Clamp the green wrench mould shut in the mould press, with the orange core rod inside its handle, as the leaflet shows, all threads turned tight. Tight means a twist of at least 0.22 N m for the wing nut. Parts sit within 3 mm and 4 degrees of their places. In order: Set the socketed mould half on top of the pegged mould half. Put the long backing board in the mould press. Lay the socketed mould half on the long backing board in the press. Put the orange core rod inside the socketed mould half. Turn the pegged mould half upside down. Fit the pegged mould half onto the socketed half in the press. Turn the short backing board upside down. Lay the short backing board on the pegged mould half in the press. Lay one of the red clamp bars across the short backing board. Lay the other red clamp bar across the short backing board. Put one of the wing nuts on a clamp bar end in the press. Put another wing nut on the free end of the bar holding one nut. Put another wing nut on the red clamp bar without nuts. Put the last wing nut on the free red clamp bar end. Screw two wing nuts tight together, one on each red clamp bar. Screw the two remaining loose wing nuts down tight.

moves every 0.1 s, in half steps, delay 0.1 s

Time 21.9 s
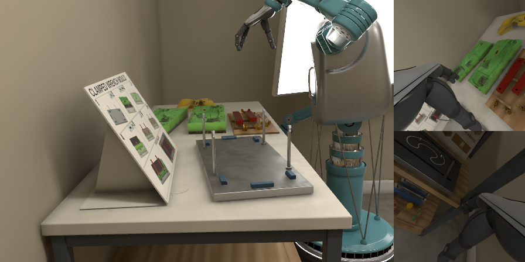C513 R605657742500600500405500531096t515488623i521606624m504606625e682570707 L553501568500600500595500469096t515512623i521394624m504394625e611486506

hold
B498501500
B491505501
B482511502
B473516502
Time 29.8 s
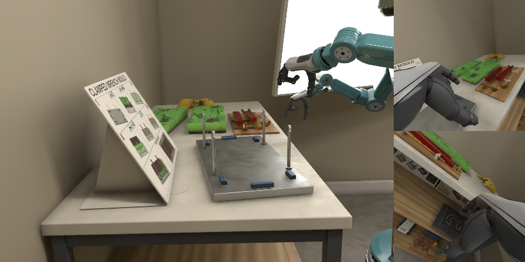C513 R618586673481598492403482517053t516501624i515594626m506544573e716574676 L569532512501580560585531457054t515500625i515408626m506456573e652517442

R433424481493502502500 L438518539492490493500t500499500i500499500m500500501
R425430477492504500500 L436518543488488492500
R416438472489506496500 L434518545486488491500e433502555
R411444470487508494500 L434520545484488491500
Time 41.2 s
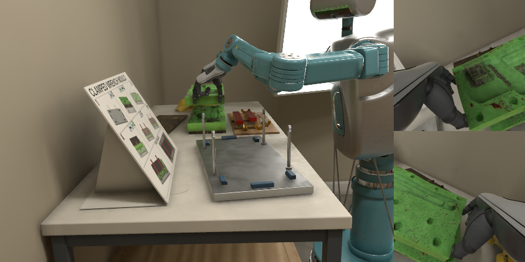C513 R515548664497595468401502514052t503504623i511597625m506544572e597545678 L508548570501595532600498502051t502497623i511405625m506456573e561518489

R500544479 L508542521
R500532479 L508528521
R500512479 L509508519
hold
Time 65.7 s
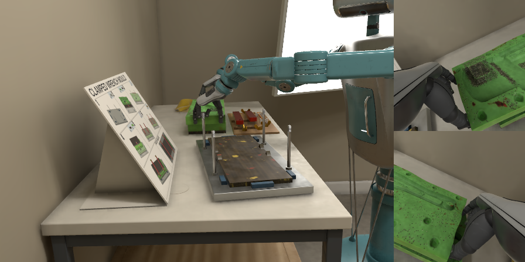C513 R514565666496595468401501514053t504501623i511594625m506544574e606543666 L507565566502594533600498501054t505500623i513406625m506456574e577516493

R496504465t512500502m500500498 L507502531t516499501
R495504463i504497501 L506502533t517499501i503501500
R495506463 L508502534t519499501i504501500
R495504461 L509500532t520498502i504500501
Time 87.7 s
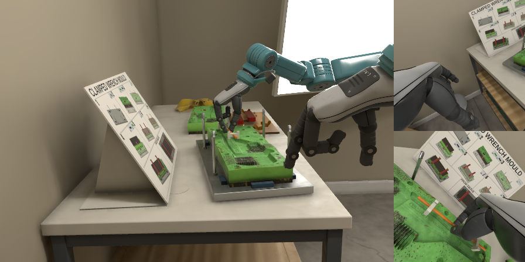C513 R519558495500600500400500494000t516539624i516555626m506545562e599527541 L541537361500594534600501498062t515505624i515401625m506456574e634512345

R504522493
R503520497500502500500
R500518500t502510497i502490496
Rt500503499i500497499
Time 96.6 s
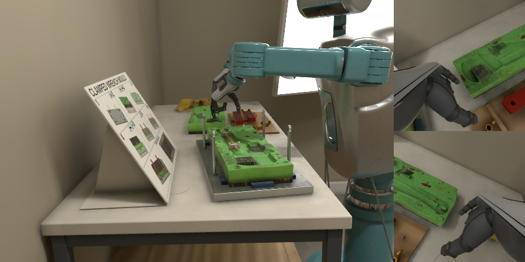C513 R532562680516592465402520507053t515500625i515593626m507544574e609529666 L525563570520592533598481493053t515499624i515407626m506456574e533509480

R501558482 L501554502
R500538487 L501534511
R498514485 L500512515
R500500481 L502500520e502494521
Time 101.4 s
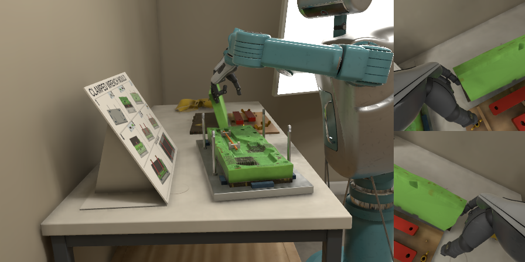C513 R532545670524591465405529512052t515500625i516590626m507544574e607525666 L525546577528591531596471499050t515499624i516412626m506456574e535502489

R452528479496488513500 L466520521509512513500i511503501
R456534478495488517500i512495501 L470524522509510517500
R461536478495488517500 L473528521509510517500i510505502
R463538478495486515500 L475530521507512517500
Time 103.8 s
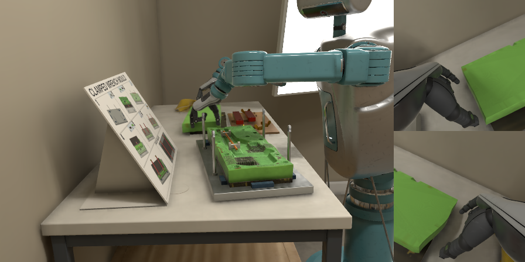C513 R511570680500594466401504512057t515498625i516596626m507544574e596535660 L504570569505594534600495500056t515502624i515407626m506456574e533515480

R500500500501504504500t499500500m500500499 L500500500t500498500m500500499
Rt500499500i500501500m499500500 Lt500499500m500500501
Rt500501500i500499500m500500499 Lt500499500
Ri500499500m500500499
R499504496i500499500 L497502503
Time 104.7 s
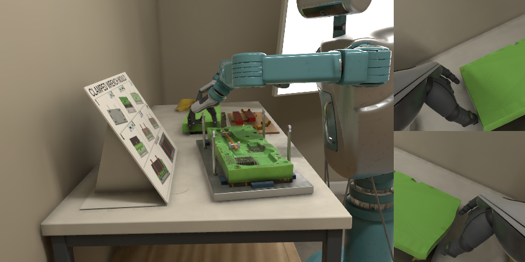C513 R510573676498594465401504516053t515501625i515593626m506544573e599538661 L501573572504594534600496500053t515499624i515407625m506456574e533516483

R499498477500500500500 L504498526500500500500
R497502470 L503500530
R496504472 L504500528t507500501
R496504472t511498501 L506500529t508500501
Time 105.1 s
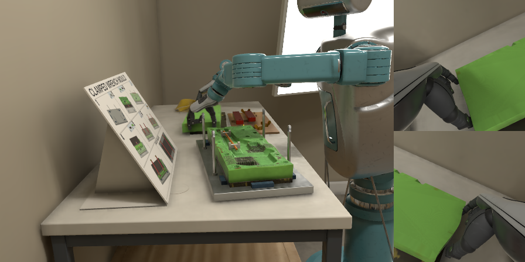C513 R510572672498594467401504516052t505502624i513594625m506544574e601537661 L501573575504594533600496500053t505500623i513407625m506456574e534516487

R496504472t513498501 L506502529t511499501
R495506469t515498501i503499500 L508502530t513499501
R495506469t517497500 L509502532t516498502
R494506467t519497501 L509502532t518498502
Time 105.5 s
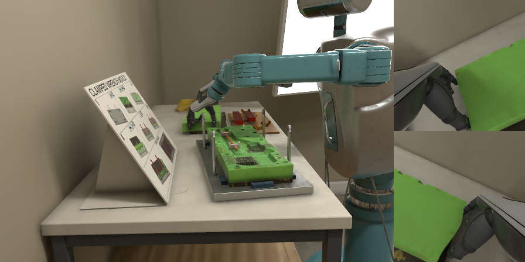C513 R510572670498594467402504517052t503502623i511594625m506544574e602538662 L501573578504595532600496501053t502500622i511407625m506456574e534517490

R494504467t521497501i506498501 L509502532t519498503
R494502467t522497501 L509500532t522498503i505500501
R494496471t524496501i507497501 L510494530t524498503
R494486473t525496501i507497502 L508482528t526497502i506500501
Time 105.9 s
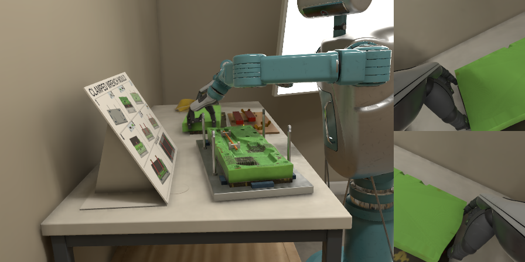C513 R510572669498595468402504517052t503503623i511595624m506544574e603538662 L501572579504595531600496501053t501500623i511407625m506456574e535517492

R494464473t527496501i506496502 L509462526t528497502e503478511
R494442467t528496501i507497502 L509440517t530498501i507500501e501466502
R492430445t529497500i507497501 L512426495t531499501i508502501e498460485
R487432421495496503500t529497500 L511428472506498502500t531499501
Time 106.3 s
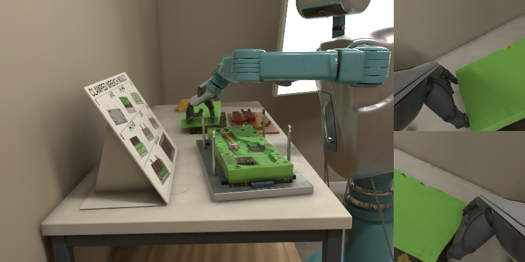C513 R510565668499595468402505517053t505501623i512593625m506544574e602536663 L501566578504595531600496500052t502497623i513405625m506456575e534513491

R483440399t529498500i508498501 L508438448t531500501i508503501
R481450383495496503500t527499500i508498501 L507444435508498500500t532500500i508504501
R481454377494496505500t527499500i508498501 L507446431508498500500t532500500
R484450376493496504500t528499500i509498501 L507446431506498502500t532500500e506472425
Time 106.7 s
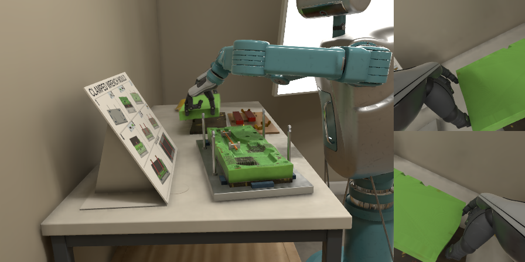C513 R507555652500595469401505515053t506500623i513593625m506544574e600534662 L500556562503595531600496502052t504497623i515405625m506456575e533507476

R486450376493494504500 L507446431506498502500t534500499i507505501e512470426
R484450376t528500500i509498501 L507446431t535500499i507505501e517478426
R484450374t529500500i510498501 L507448431506498500500i507505501e520484427
R486450374494494505500 L505448430506498500500t536499499i507505501e526480430
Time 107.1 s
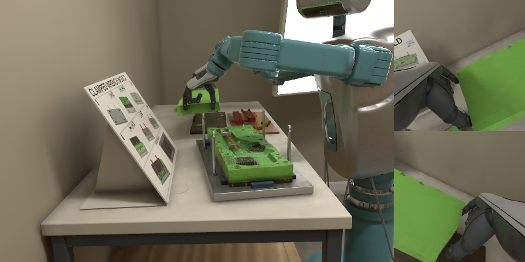C513 R504547632500595468401504514053t506501623i514593625m506544574e593534659 L499547542501595531600497504053t506498623i515406625m506456575e536503457

R486452374 L504446432506498500500t534499499
R487450373494494505500t530500500 L506446433508498502500
R489450373494494506500 L505448430508496502500t534498499i506505501
R490452378 L503450436
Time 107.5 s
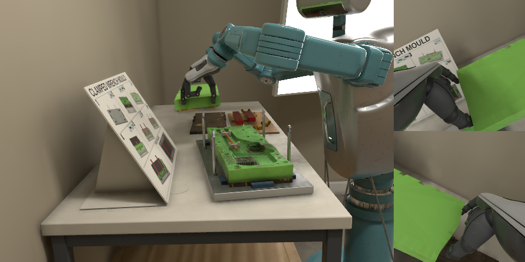C513 R501539612500595469401504511053t507501624i515594625m506544574e582532653 L499539522500595531600498506053t507499623i516406625m506456575e543501439

R492458391493496504500t531500499 L505456451506498500500t534498500
R495464413493496504500 L506464473i506506502
R500476439t533500499 L506474500
Rt532500499 L507482519
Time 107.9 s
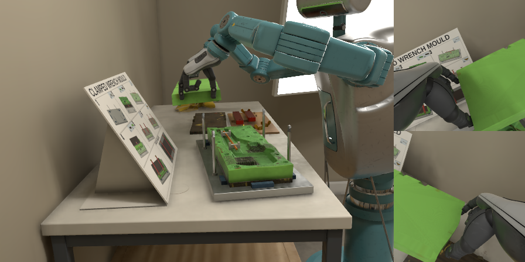C513 R499533598500595468401504510053t507501623i516593626m506544574e573529645 L498533507499595532600498508053t506499624i515406625m506456575e551501428

R502490467i508497500 Lt535498499i506506501
Rt533501499
B498501501
B489502502
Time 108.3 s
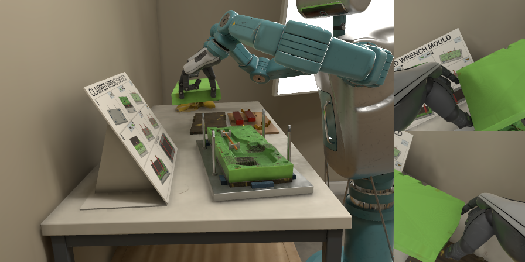C513 R499533598501595468401504510053t507500623i516593625m506544574e572529645 L498533507499595531600498508053t507499624i515407626m506456575e551501427

Rt534502499i507497501 B476503505
R509484465494498506500 Li505506501 B462505509
B452507511
Rt534502499 B445507513
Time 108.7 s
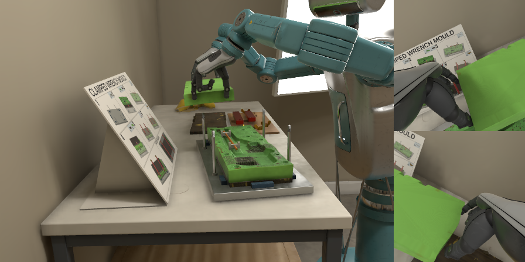C513 R510533591501595468400504507053t508501623i516593625m506544574e580529641 L510533500499595531600498509053t507499624i515406626m506456575e563501423

Ri506497501 B443507513
Lt535497499 B445507513
Rt534503499 B452507511
Ri506498501 B463505509
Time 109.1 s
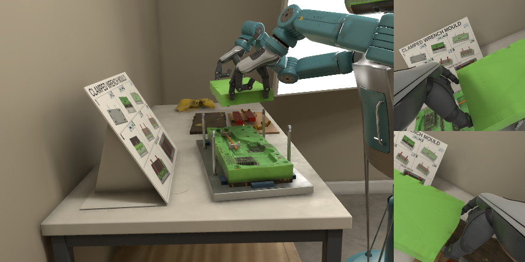C513 R532532579502595468400503503053t508500624i516593625m506544574e599529631 L536532488497595531599498513053t506499624i515407625m506456575e591501413

B476503506
Rt534504499 B490501502
hold
Lt535496499
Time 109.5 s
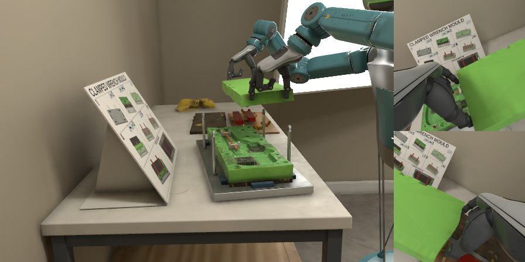C513 R540532575502595468400503502053t508500624i516593626m506544574e609529627 L546532484497595531599498515053t506499624i515407625m506456575e605501408

Rt534504499
Ri505498501
hold
Ri505498501
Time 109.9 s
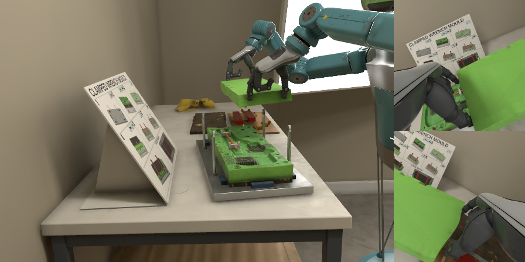C513 R540533575503595468400503502052t508501624i515593626m506544574e609529627 L545533484497595531599498515053t507499624i515406625m506456575e604501408

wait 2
R498490445 L501488504t535496499i506506500
R490490417 L492488477506498502500
R483490392t535504499 L486490450
R479490378495500503500 L481490438508498502500i506507501
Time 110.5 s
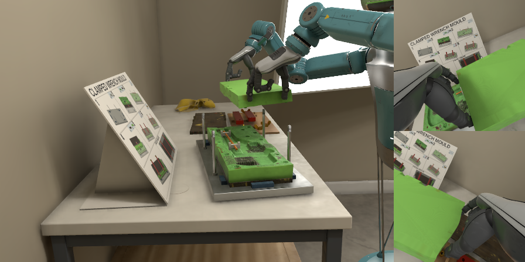C513 R538533570503595468400503501052t508501624i515593626m506544574e606529624 L544533479497595531599498515053t507499624i515406625m506456575e607502406

R478490374 L481490433i506508501
R479490372i505498500 L479488431t535495499
R479490372493500504500 L479488431505498504500i506509502
R479490372 L479490431e526502483
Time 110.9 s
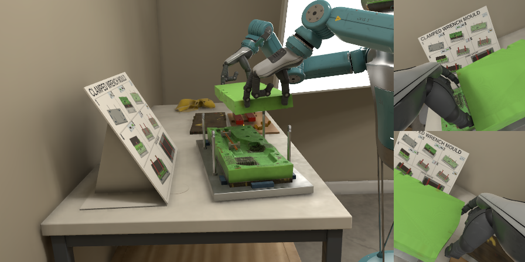C513 R532533550503595469400504500052t508501624i516593626m506544574e598527610 L539533460497595532599498516053t508499624i515406625m506456575e615507398

R480488375 L481490433506496502500
R483494380 L481494440i505508502
R490512403 L486514464
R500534431 L492534493i505507501
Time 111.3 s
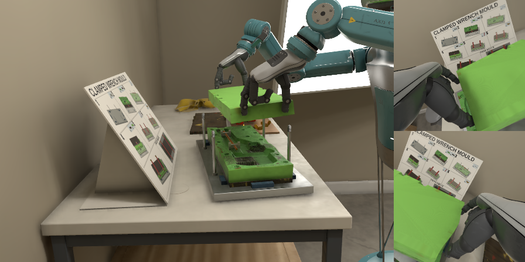C513 R526534530504595468400504499052t508502624i516593625m506544574e592524593 L534534439497595532599497517053t509499624i516407625m506456575e622508394

R506550454493502502500i503498501 L497550516t534494499
R509558465e506536495 L500556527
R510550468i503498500 L501550532
R509536469i503498500 L501536532i504506501
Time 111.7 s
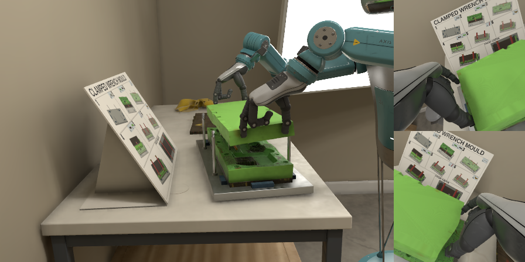C513 R524547525504595469400504499052t508502624i516594626m506544574e593530591 L533546434497595531599497517052t509499624i516408626m506456575e624512392

R510512468i502498500 L501514532t533495499
Li503503501
Li503502501
Rt535503498 Li503502500
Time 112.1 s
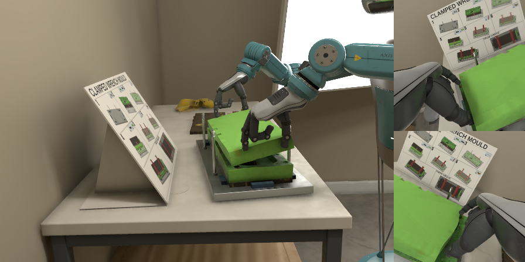C513 R525552525502595468400502499052t507502624i516593625m506544574e594533592 L533552434496595531599499517050t509497624i516410626m506456575e625514392

R509498469494502500500i502499501 L499494531506498502500t533497498i503501500
R512502468493502508500t535503498 L499500531505498510500
R516508469492502519500 L501508532504498520500t533497498i502500500
R518512470492502520500 L505512531506498523500i502499500
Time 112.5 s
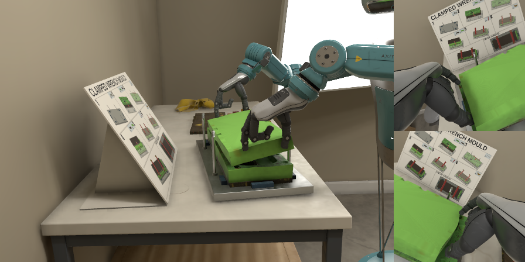C513 R525553525499595468400499499052t508501623i515592626m506544574e594535593 L533553434493595531599502516050t509498624i516410626m506456575e626514391

R517512472492502519500 L505510531506498521500t533496499i502497500
R511508476493502510500 L503506526506498514500i502497500
R507502483493502502500i503501500 L500500519i501496500
R505498491 L500496508i501495500
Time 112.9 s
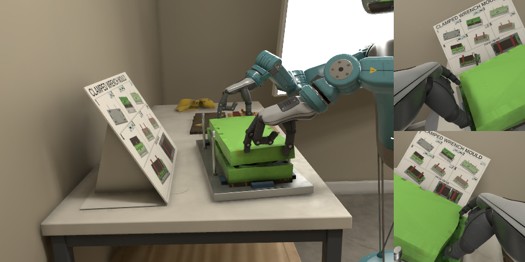C513 R526556526485593467401484499053t509500623i515592626m506544574e597541598 L534556434479593530597517516051t509499624i516411626m506456575e632516389

R504496501t532503499i501504500 L501496498t532497499i501493500
R501490509495502496500t530501499i500506500 L501492490507496498500t531500498i500493499
R499488516496502493500t526500499i498504500 L498488485506496495500i498496499
R494494521496500486500t522499498 L495496482504500489500t522502498i498499500
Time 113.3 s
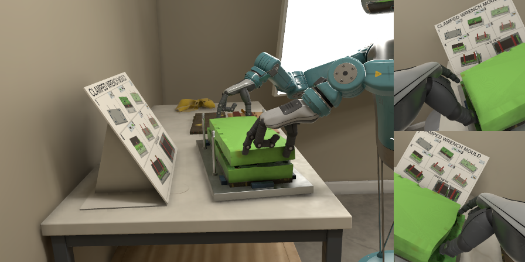C513 R526556529486593466401485498055t521500625i517596626m506544574e598541601 L534556431480593531598516515055t520499625i517404626m506456575e634516388

R491506522499496483500t518497498 L493504481503506484500t516502498
R490512518499494483500t513496498 L490512484503510482500t509503499
R489512515498494485500t507495498i499500500 L491514489503510484500t504503499
R493504508499496489500t503493498 L495508496501506490500t499503500
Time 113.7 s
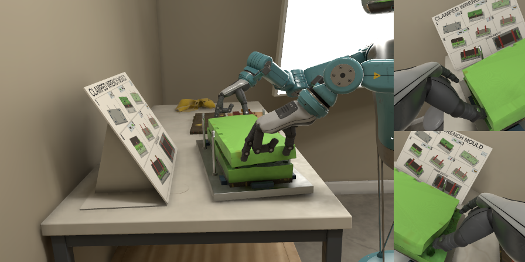C513 R525559533497594466400495495055t534501625i516598626m506544574e598540602 L533558427491594533599506511058t535502624i515402626m506456575e631516389

R499494504t500492498 Lt494502501
Rt498492499 Lt483501501
Rt496492499 Lt482499501
Rt495493499
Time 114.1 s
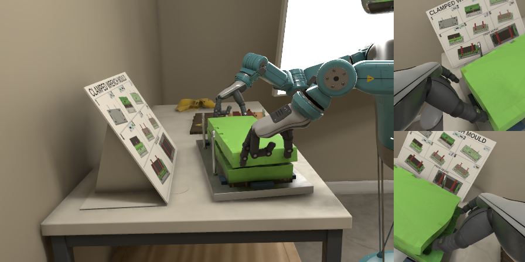C513 R524560535501594466400498493059t532497624i515598626m506544574e598539601 L533559426496594534600502508061t530505624i515402626m506456575e629516390

R501500511499500498500t494496500e501494511 L499502489t493499500
R502494528499500498500t493498500 L499500475
R501492530t489504501 L501496475
Rt490506501 L500498485501500498500
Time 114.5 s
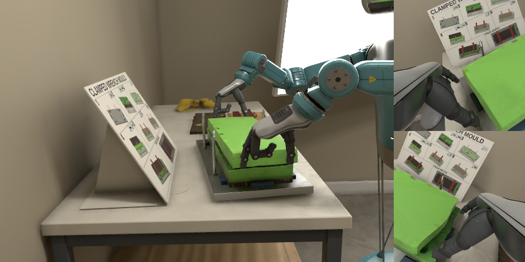C513 R524558537502594465400499493066t525490624i515598626m506544574e598538604 L533559424496594534600502508059t516504625i515403626m506456575e629516390

L499500496
hold
hold
hold
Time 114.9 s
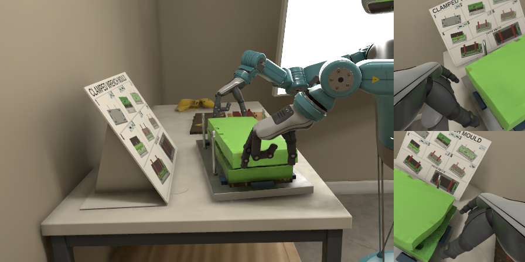C513 R524558539502594465400500493060t516496625i515598626m506544574e598538604 L533559422497594534600501508059t516504625i515403626m506456575e629516390

L522500503
L546500506
L569500507
L581500508500502500500
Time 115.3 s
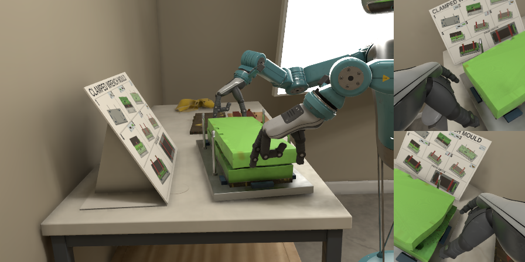C513 R524558539502594465400500493060t516496625i515598626m506544574e598538604 L539559423496594534600501508059t516504625i515402626m506456575e634516388

L587500510
L589500511
L586500512e580504491
L579500516502502501500e572508497
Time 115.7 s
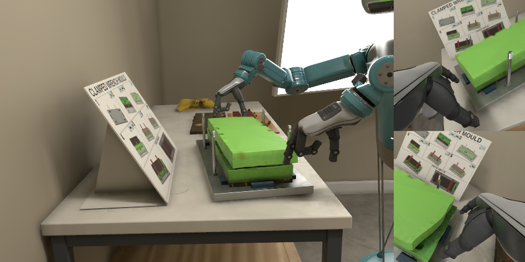C513 R524558539502594465400500493060t516496625i515598626m506544574e598538604 L558559425496594533600502507059t516504625i515403626m506456575e650515385

L554500529
L526498546
L504500554
L492500552
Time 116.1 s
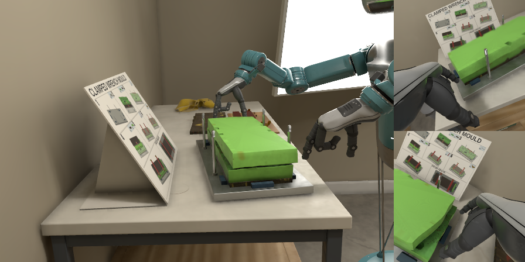C513 R524558539502594465400500493060t516496625i515598626m506544574e598538604 L568559432496594534600502507059t516504625i515403626m506456575e660516385

L488500534
L483500514
L485500502
L488500498
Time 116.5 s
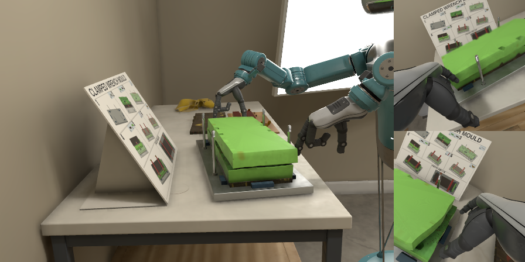C513 R524558539502594465400500493060t516496625i515598626m506544574e598538604 L565559438496594534600502507059t516504625i515404626m506456575e654516385

L488500498
L488500498
L488500498i500494498
L490502499
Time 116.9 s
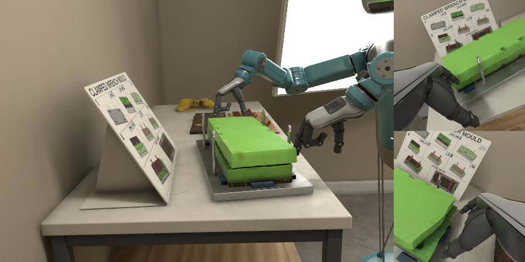C513 R525558539502594465400500493060t516496625i515598626m506544574e598538604 L563558438496594534600502507057t516504625i515408627m506456575e652516385

L492502500i499490498
Li500490498
Li500490498
Li500491497
Li500490497
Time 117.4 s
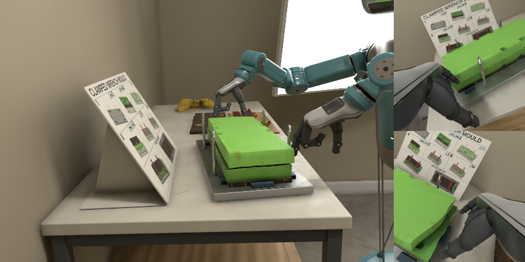C513 R525558539502594465400500493060t516496625i515598626m506544574e598538604 L563559438496594534600502507058t516503625i515406626m506456575e651516385

L494500500i500490497
L494498500
L492498500
Li501494499
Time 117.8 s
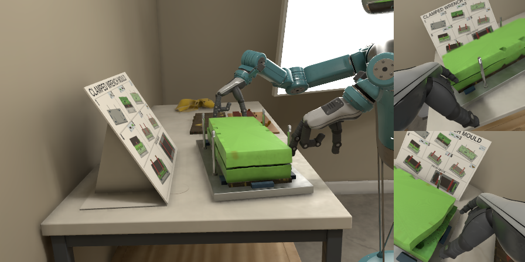C513 R524558539502594465400500493060t516496625i515598626m506544574e598538604 L562559438496594534600502507060t516503625i514401625m506456575e651516385

hold
Li501496499
Li501497499
Li501498500
Li501498500
R501500498498504499500 L502498494i501499500
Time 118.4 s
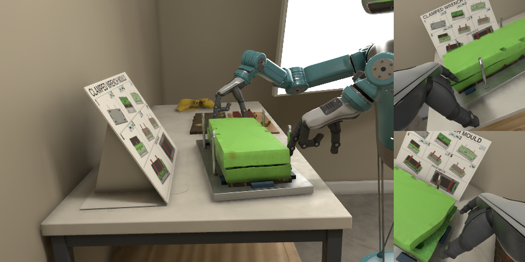C513 R524558539502594465400500493060t516496625i515598626m506544574e598538604 L562559438496594534600501507061t515503625i515400625m506456575e650516385

R502500492498508499500t499502500i500498500 L507498485
R505502489501510498500t499504500i500496500 L509500469i500501500
R505502485501512498500 L507502456t499498500i499505501
R505500485501512498500t500501500i500501500 L496500453t499500500i499504501m500500499
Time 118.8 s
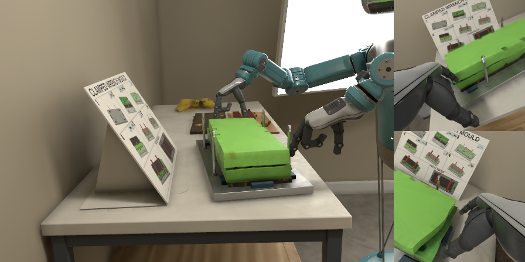C513 R525558538501594465400501498057t515498625i515595626m506544574e598538604 L563558435496594534600502507061t515503625i516399625m506456575e653516385

R505500485501508498500i500501500m500500499 L480500456500498500500
R501500484501504498500m499500500 L456500474501498498500t500497500i500504500m500501500
R501502484t500501500i500499500m500500499 L434500490499496498500t500499500i500501500m500500499
R500502485t500501500 L421500497499496498500
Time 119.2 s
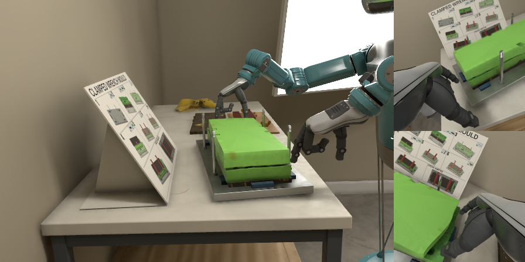C513 R526558534500594465400502504056t515499625i515595626m506544574e597538601 L558558426496594535600501507058t515503625i515404626m506456574e652516385

R501500490 L421498499t500500499i500501500m500499500
R501498490m500500499 L423496499501496498500t501500500i500501500m500500501
R499500489 L425498500m500501500e426492521
R499500489 L430498502498496499500t500499500i500501500m500500501e434492524
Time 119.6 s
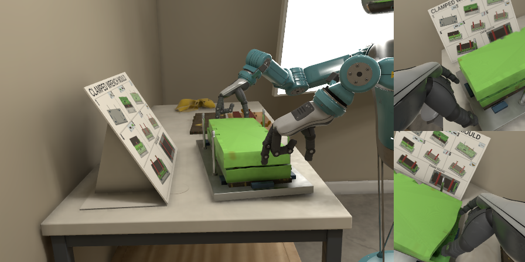C513 R526558532501594465400502504054t513500625i515595626m506544573e597538599 L541558426498594535600499510055t515501624i515406626m506456574e636516388

R500500487 L439496506t500498500i500501500m500500499
R502500486 L466502517
R502502486 L487502523
R501502484 L498500527t500499500m500500501
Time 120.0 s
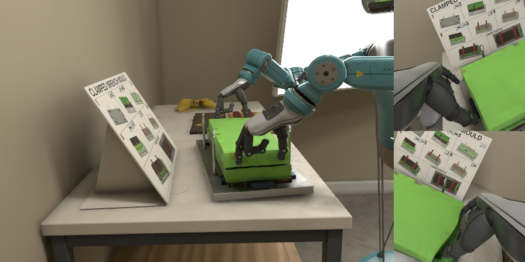C513 R526558530501594465400502504055t509500624i515595626m506544573e596537597 L529558428498594534599498511053t515500625i515407626m506456573e624515392

R501502482 L501500525t501500500
R501502482499502502500 L499502525t506500501
R503504482 L499504523t507501501
L500504521
